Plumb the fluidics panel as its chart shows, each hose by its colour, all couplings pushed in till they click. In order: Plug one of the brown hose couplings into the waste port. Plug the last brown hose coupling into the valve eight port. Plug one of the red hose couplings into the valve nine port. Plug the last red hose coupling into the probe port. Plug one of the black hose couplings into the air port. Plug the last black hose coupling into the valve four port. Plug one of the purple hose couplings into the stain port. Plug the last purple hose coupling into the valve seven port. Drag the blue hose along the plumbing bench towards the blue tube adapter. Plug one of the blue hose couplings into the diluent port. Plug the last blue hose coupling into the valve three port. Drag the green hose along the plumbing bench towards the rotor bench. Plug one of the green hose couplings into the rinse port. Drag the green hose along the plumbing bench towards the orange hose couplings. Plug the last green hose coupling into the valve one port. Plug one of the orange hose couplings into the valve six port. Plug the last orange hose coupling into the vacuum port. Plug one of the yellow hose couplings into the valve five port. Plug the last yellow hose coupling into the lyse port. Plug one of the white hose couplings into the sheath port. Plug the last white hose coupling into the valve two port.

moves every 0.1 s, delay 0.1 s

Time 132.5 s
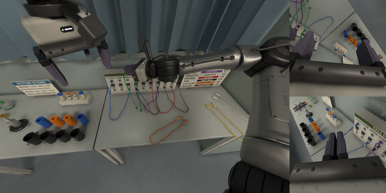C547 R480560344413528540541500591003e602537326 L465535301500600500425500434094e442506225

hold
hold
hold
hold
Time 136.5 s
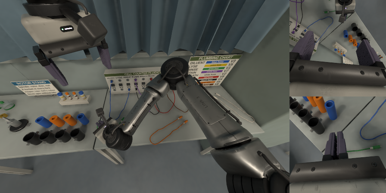C547 R442618303428545553560500580003e527560331 L465535301500600500425500434094e442506225

R486541484498504498500
R486540484499504498500e470529486
R486540484499503498500e472528484 Le500500500
R487539485499503498500
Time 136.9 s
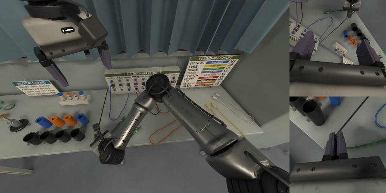C547 R436636297433548557564500577003e514574324 L465535301500600500425500434094e442506225

R490534488498503498500
R493524490
R496514495499501500500
hold
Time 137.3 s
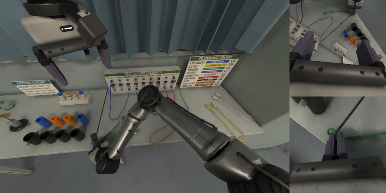C547 R432646292435550558567500575003e508582320 L465535301500600500425500434094e442505225

hold
hold
hold
hold
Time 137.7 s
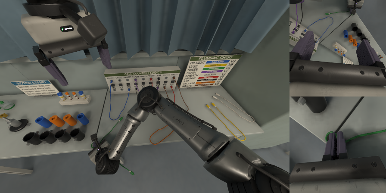C547 R432646292435550558567500575003e508582320 L465535301500600500425500434094e442506225

hold
R500500500
hold
hold
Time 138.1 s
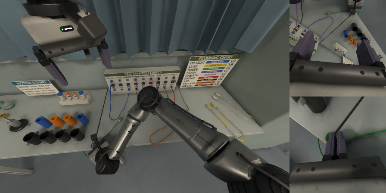C547 R432646292435550558567500575003e508582320 L465535301500600500425500434094e442506225

hold
hold
hold
hold
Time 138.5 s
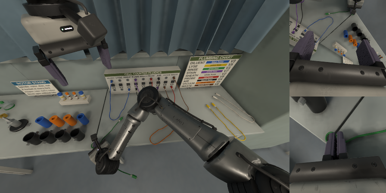C547 R432646292435550558567500575003e508582320 L465535301500600500425500434094e442505225

hold
hold
hold
hold
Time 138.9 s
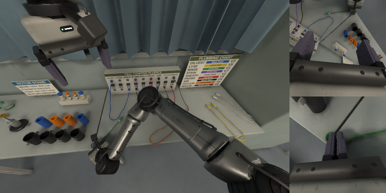C547 R432646292435550558567500575003e508582320 L465535301500600500425500434094e442505225

hold
hold
hold
hold
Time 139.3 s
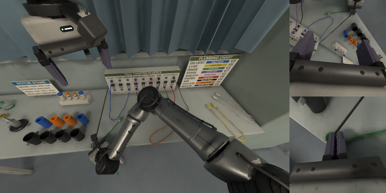C547 R432646292435550558567500575003e508582320 L465535301500600500425500434094e442505225

hold
hold
hold
hold
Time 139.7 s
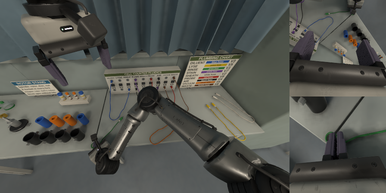C547 R432646292435550558567500575003e508582320 L465535301500600500425500434094e442505225

hold
hold
hold
hold
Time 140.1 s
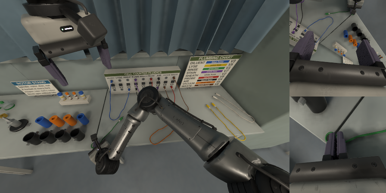C547 R432646292435550558567500575003e508582320 L465535301500600500425500434094e442505225

hold
hold
hold
hold
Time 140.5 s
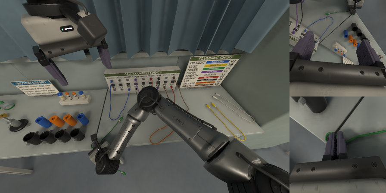C547 R432646292435550558567500575003e508582320 L465535301500600500425500434094e442505225

hold
hold
hold
hold
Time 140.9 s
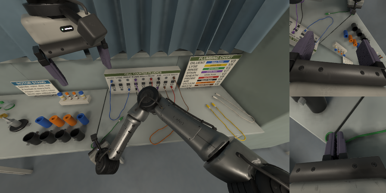C547 R432646292435550558567500575003e508582320 L465535301500600500425500434094e442505225

hold
hold
hold
hold
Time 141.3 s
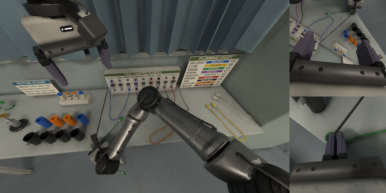C547 R432646292435550558567500575003e508582320 L465535301500600500425500434094e442505225

hold
hold
hold
hold
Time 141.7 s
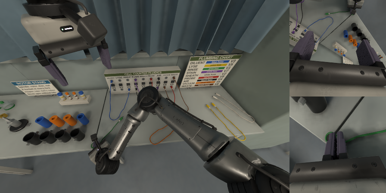C547 R432646292435550558567500575003e508582320 L465535301500600500425500434094e442505225

hold
hold
hold
hold
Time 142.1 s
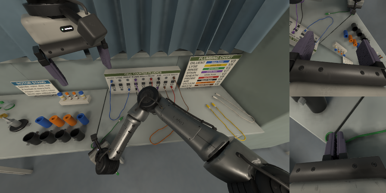C547 R432646292435550558567500575003e508582320 L465535301500600500425500434094e442505225

hold
hold
hold
hold
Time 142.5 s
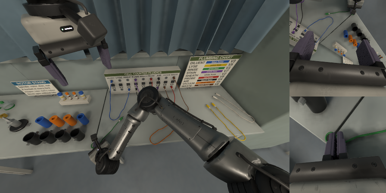C547 R432646292435550558567500575003e508582320 L465535301500600500425500434094e442505225

hold
hold
hold
hold
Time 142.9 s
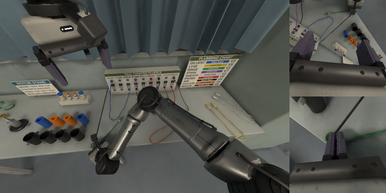C547 R432646292435550558567500575003e508582320 L465535301500600500425500434094e442505225

hold
hold
hold
hold
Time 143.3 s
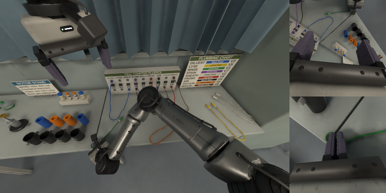C547 R432646292435550558567500575003e508582320 L465535301500600500425500434094e442505225

hold
hold
hold
hold
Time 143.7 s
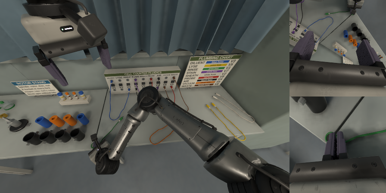C547 R432646292435550558567500575003e508582320 L465535301500600500425500434094e442505225

hold
hold
hold
hold
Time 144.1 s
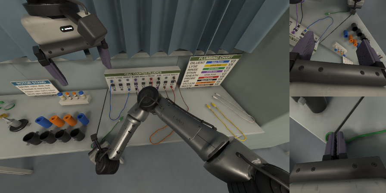C547 R432646292435550558567500575003e508582320 L465535301500600500425500434094e442505225

hold
hold
hold
hold
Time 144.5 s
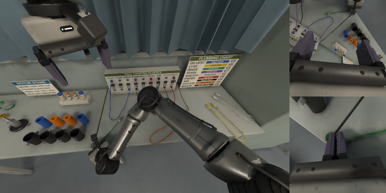C547 R432646292435550558567500575003e508582320 L465535301500600500425500434094e442505225

hold
hold
hold
hold
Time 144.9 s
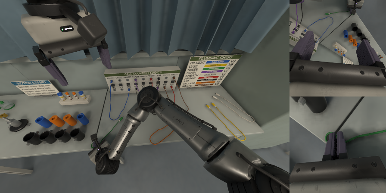C547 R432646292435550558567500575003e508582320 L465535301500600500425500434094e442505225

hold
hold
hold
hold
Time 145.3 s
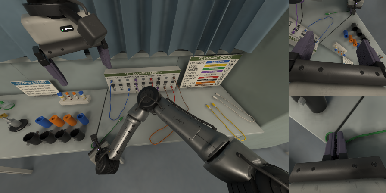C547 R432646292435550558567500575003e508582320 L465535301500600500425500434094e442505225

hold
hold
hold
hold
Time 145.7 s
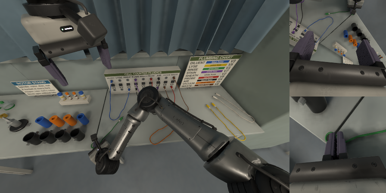C547 R432646292435550558567500575003e508582320 L465535301500600500425500434094e442505225

hold
hold
hold
hold
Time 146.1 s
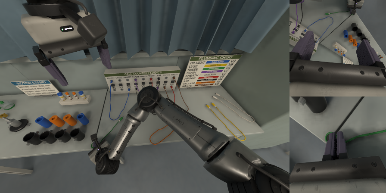C547 R432646292435550558567500575003e508582320 L465535301500600500425500434094e442505225

hold
hold
hold
hold
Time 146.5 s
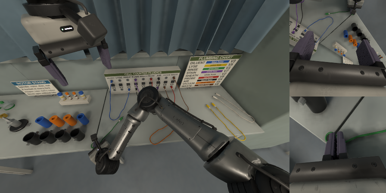C547 R432646292435550558567500575003e508582320 L465535301500600500425500434094e442505225

hold
hold
hold
hold
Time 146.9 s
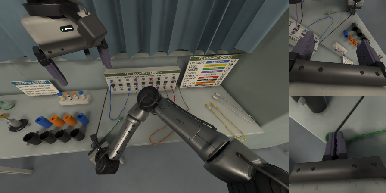C547 R432646292435550558567500575003e508582320 L465535301500600500425500434094e442505225

hold
hold
hold
hold
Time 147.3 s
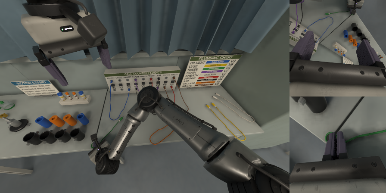C547 R432646292435550558567500575003e508582320 L465535301500600500425500434094e442505225

hold
hold
hold
hold
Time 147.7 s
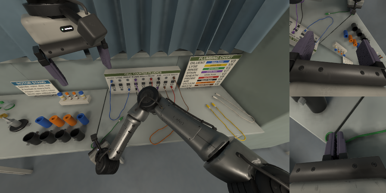C547 R432646292435550558567500575003e508582320 L465535301500600500425500434094e442505225

hold
hold
R500500500500500500524
hold
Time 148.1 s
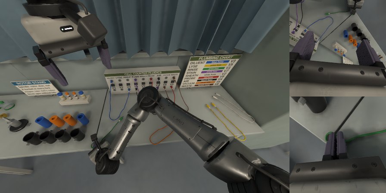C547 R432646292435550558567500575003e508582320 L465535301500600500425500434094e442505225

hold
hold
hold
hold
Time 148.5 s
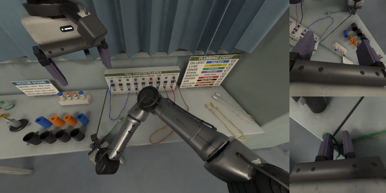C547 R432646292435550558567500575027e508582320 L465535301500600500425500434094e442505225

R500497501
R500486505
R501477509500502500500
R504477513500507499500
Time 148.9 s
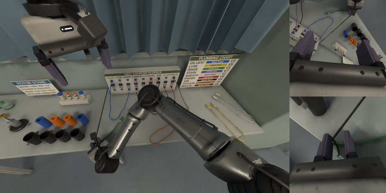C547 R433641294436550558567500574027e510579321 L465535301500600500425500434094e442505225

R507483514500512499500
R508490514499516500500
R508496514499518500500
R509498513500519500500
